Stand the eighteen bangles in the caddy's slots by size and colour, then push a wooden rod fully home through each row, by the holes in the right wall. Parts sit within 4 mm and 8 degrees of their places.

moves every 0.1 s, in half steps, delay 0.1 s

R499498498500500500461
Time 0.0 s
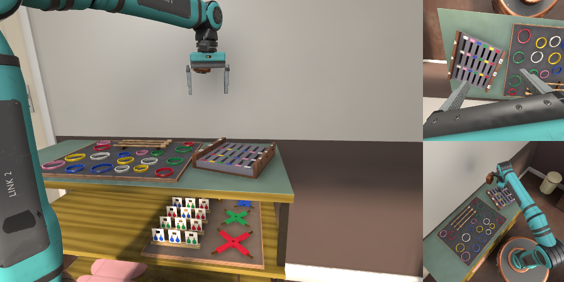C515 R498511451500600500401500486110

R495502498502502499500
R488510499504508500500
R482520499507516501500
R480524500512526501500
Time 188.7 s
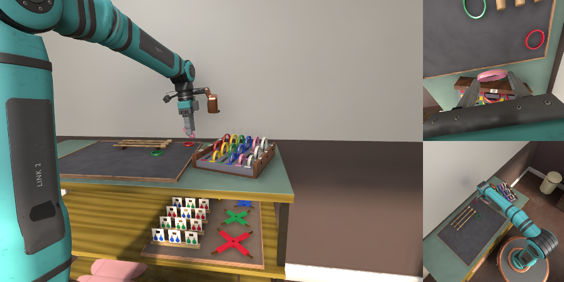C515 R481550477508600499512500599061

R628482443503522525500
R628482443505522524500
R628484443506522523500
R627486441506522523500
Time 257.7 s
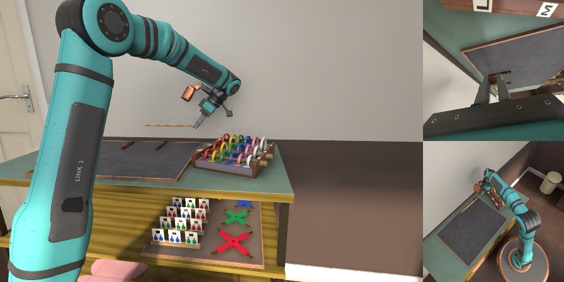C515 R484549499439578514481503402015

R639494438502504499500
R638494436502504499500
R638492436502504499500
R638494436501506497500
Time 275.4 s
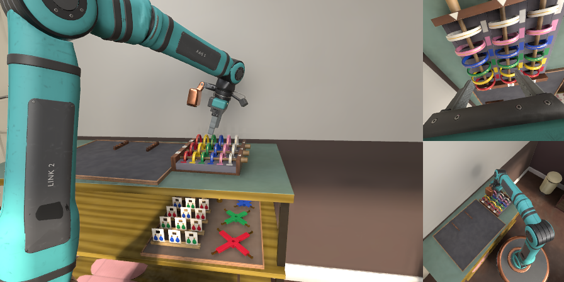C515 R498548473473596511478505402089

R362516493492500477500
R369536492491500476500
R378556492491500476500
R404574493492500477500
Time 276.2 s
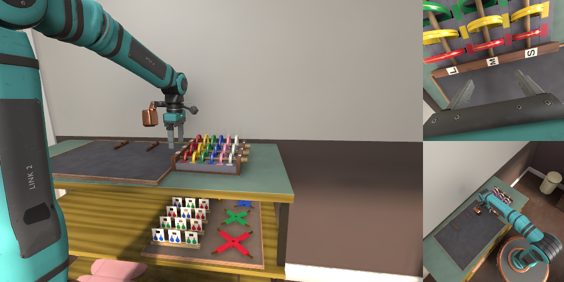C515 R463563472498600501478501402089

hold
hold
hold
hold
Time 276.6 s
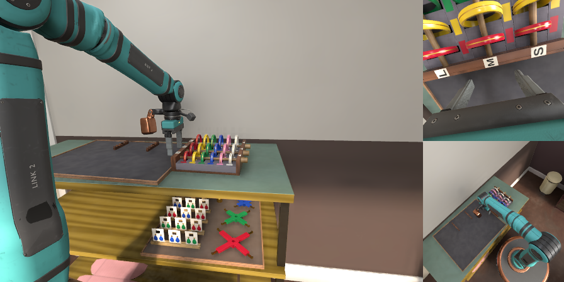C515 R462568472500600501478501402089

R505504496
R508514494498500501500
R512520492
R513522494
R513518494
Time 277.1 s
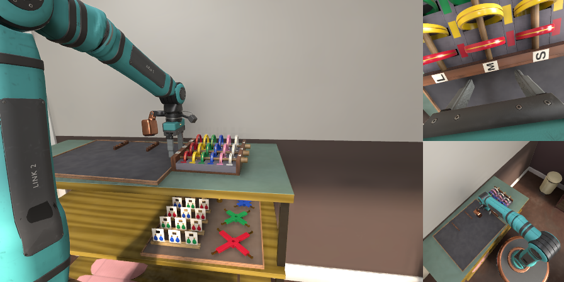C515 R463570472500600500478500402089

R514514496
R514508496
R514502496
R515498495
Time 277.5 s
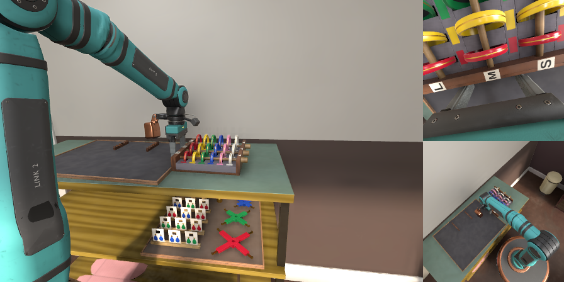C515 R466573471500600500478500402089

R520496495
R526498495
R536498492
R542498492
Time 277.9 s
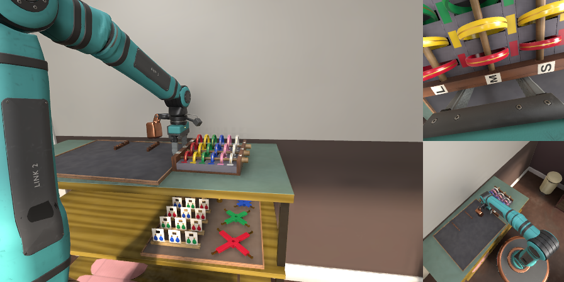C515 R468573471499600500478500402089

R545498493
R545498493
R541498492
R532498494500500496500
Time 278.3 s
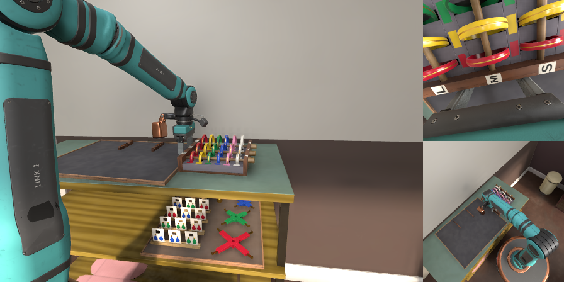C515 R473573470498600500478500402089

R526498495
R515496495
R505494497
R501486497
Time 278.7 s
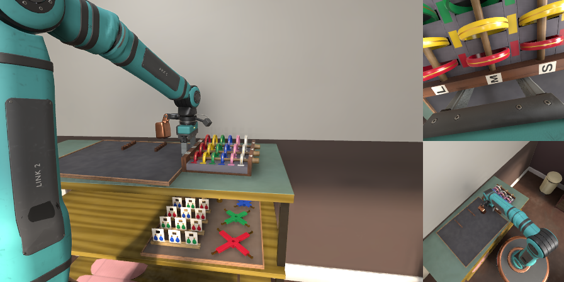C515 R476573470499600500478500402089

R501480497
R507476497
R516480497
R520488495
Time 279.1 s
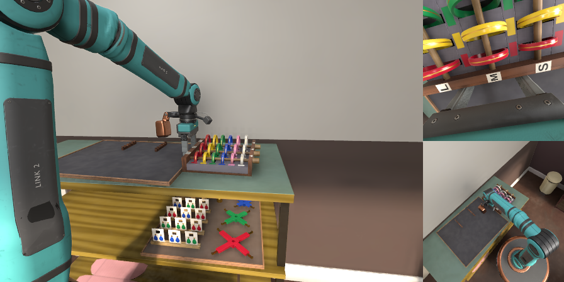C515 R477570469500600500478500402089

R524494495
R532496492
R539498493
R544498491
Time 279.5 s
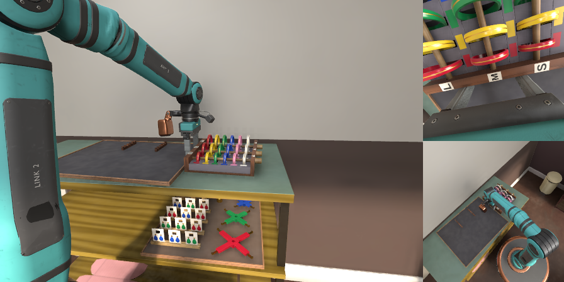C515 R480569469500600500478500402089

R547500492
R542500492
R541500492
R532500492
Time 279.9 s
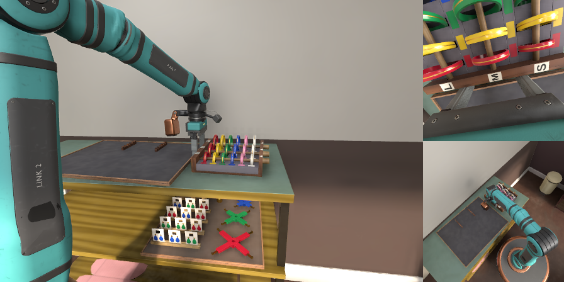C515 R487569468500600500478500402089

R526500495
hold
hold
R505500497
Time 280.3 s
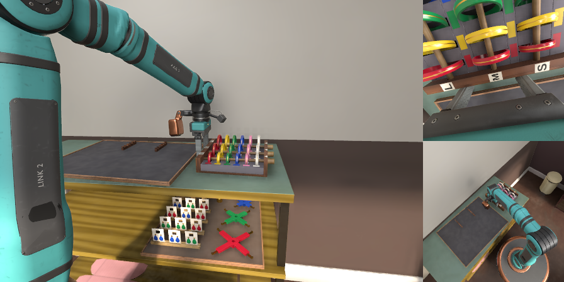C515 R490569468500600500478500402089

hold
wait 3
R495500498
R487496500
R472478502
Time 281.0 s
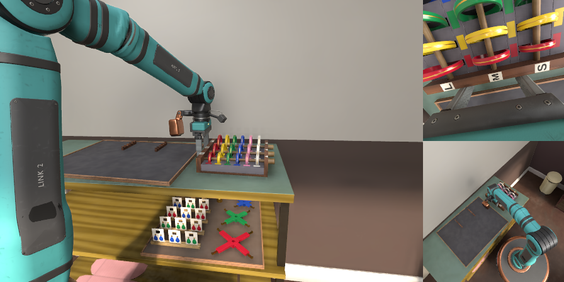C515 R490569468500600500478500402089

R458454504500500500520
R445418505
R437392507
R435372508
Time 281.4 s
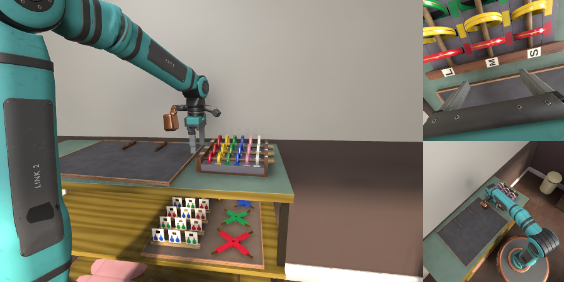C515 R484562468500600500478500402109

R434366506
R443374506
R450388506
R464414503
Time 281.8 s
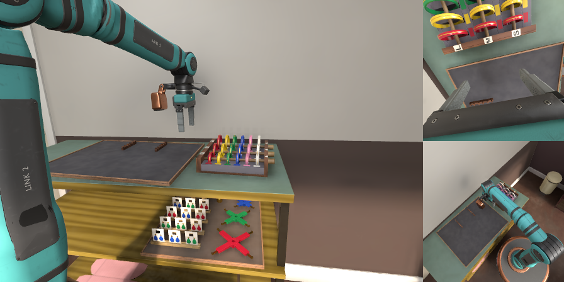C515 R474542470500600500478500402109

R472438502
R484462499
hold
hold
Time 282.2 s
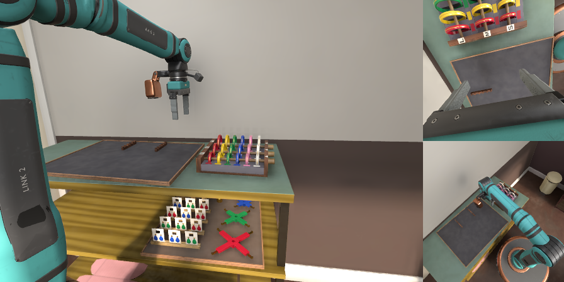C515 R470532471500600500478500402109

hold
hold
R499498498
hold
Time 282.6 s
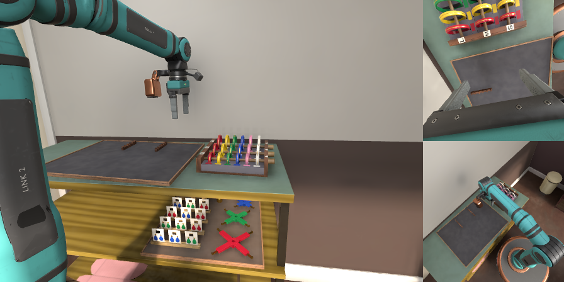C515 R470532471500600500478500402109

hold
hold
hold
hold
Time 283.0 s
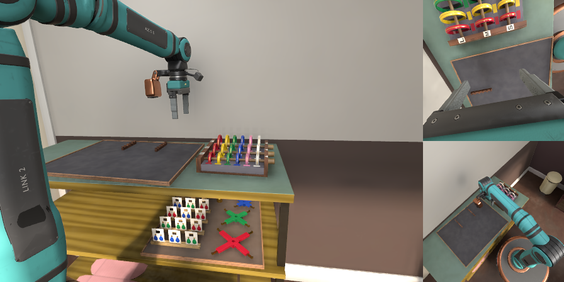C515 R470532471500600500478500402109

done
